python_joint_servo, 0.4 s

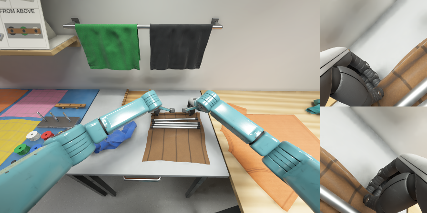R joints 57 25 -52 81 23 -67 44, 643 -168 773, 3 1 -100, 100 -1 3, 0, tips 16 41 122, 21 54 124, 4 56 123. L joints 67 6 -67 66 20 -69 58, 642 18 773, 3 -1 -100, -100 1 -3, 0, tips 16 -42 122, 21 -56 123, 4 -56 123. Torso joints 233. Base. Head 0 45. Camera 179 0 1290, 71 0 -71, 0 -100 0
right.servo_j([1.003, 0.434, -0.901, 1.414, 0.404, -1.176, 0.772])
right.gripper.move(0.000)
right.move_thumb(0.016, 0.041, 0.122)
right.move_index(0.021, 0.054, 0.124)
right.move_middle(0.004, 0.056, 0.123)
left.servo_j([1.177, 0.097, -1.163, 1.153, 0.351, -1.204, 1.013])
left.gripper.move(0.000)
left.move_thumb(0.016, -0.042, 0.122)
left.move_index(0.021, -0.056, 0.123)
left.move_middle(0.004, -0.056, 0.123)
torso.move(0.233)
base.move(0.000, 0.000, 0.000)
head.move(0.001, 0.785)

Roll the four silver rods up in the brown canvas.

right.servo_j([1.001, 0.442, -0.902, 1.445, 0.392, -1.197, 0.780])
right.move_thumb(0.016, 0.048, 0.119)
right.move_index(0.021, 0.050, 0.122)
right.move_middle(0.004, 0.054, 0.123)
left.servo_j([1.179, 0.103, -1.165, 1.179, 0.343, -1.226, 1.017])
left.move_thumb(0.017, -0.049, 0.119)
left.move_index(0.020, -0.051, 0.122)
head.move(0.003, 0.784)
